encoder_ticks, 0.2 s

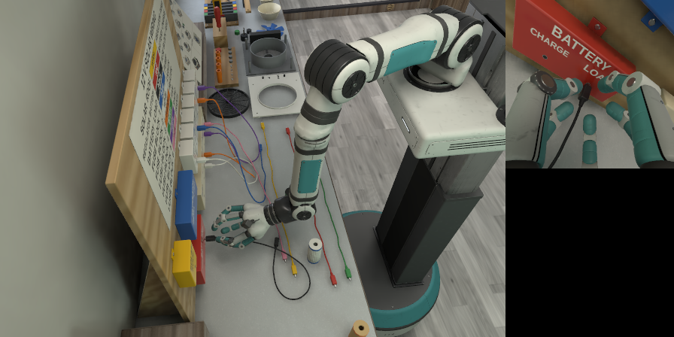R joints -28 75 102 29 -64 107, 654 199 121, 92 1 -39, -12 -95 -29, 42, tips 0 -28 146, 28 -9 147, 18 24 146, -17 24 147, -28 -9 147. Torso joints 922. Base. Camera 561 767 1059, -1 -65 -76, -100 8 -5
1725,2901,3209,2372,1317,3263,42,0,-28,146,28,-9,147,18,24,146,-17,24,147,-28,-9,147,922,0,0,2048

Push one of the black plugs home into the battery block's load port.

1727,2944,3167,2370,1300,3263,39,0,-27,146,27,-9,147,17,24,146,-16,23,147,-27,-9,147,922,0,0,2048
